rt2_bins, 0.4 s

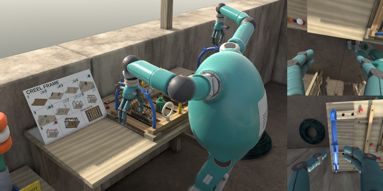R 241 -729 293, -1 1 -100, 26 96 1, 42, tips 0 -30 146, 12 29 147, -12 29 146. L 270 413 265, 0 1 -100, -16 -99 -1, 110, tips 0 65 145, 12 -63 146, -12 -63 147. Base. Camera -361 1449 955, 43 -78 -44, -88 -48 0

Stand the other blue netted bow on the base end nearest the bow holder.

0 128 128 100 128 128 128 198 128 133 128 128 124 128 128 124 128 128 128 128 128 128 128 32 128 128 128 128 128 128 128 128 128 128 128 128
